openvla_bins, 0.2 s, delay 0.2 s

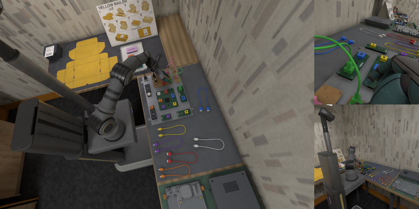R 81 -179 995, 68 23 70, 20 86 -47, 22, tips 13 15 105, 13 63 105, 5 36 60. Base. Camera 903, -12 -39 -91

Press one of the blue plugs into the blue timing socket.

119 121 110 128 128 128 72 128 129 128 128 128 128 128 128 129 128 128 128
